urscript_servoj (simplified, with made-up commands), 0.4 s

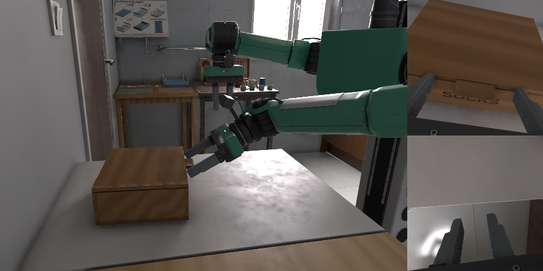R joints 101 30 -91 105 -80 92 -14, 539 -82 170, 0 -1 -100, 100 -1 0, 30. L joints 88 40 -104 112 20 -59 89, 694 124 84, 85 -16 -50, -19 -98 0, 100. Torso joints 516. Base. Camera 866 763 361, -29 -91 -30, -95 30 1
right: servoj([1.7627, 0.5234, -1.5875, 1.8309, -1.3927, 1.6115, -0.2502])
right: rq_move(185)
left: servoj([1.5411, 0.7021, -1.8227, 1.9530, 0.3431, -1.0304, 1.5463])
left: rq_move(22)
set_torso([0.516])
set_base([0.000, 0.000, 0.0000])

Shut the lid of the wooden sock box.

right: servoj([1.7600, 0.5243, -1.5895, 1.8335, -1.3960, 1.6084, -0.2490])
left: servoj([1.6058, 0.7583, -1.8148, 2.0862, 0.3982, -1.1039, 1.5397])
set_torso([0.519])
set_base([0.000, 0.000, -0.0004])
